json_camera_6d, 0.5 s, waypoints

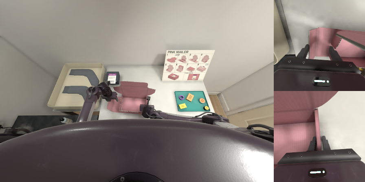R 87 131 871, 8 -5 100, 100 5 -8, 20. L -207 77 839, 6 45 89, 100 3 -9, 70. Base. Head 0 63. Camera 856, 0 -45 -89
{"right": {"position": [0.087, 0.131, 0.871], "rotation": [0.050, -0.997, -0.058, 0.996, 0.054, -0.076], "gripper": 0.020}, "left": {"position": [-0.207, 0.077, 0.839], "rotation": [0.069, -0.890, 0.451, 0.996, 0.034, -0.086], "gripper": 0.070}, "base": [0.000, 0.000, 0.000], "head": [-0.001, 1.099]}

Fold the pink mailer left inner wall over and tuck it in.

{"right": {"position": [0.088, 0.136, 0.878], "rotation": [0.044, -0.995, -0.085, 0.995, 0.052, -0.086], "gripper": 0.020}, "left": {"position": [-0.219, 0.088, 0.861], "rotation": [0.069, -0.891, 0.450, 0.992, 0.012, -0.127], "gripper": 0.012}, "base": [0.000, 0.000, 0.000], "head": [0.001, 1.098]}
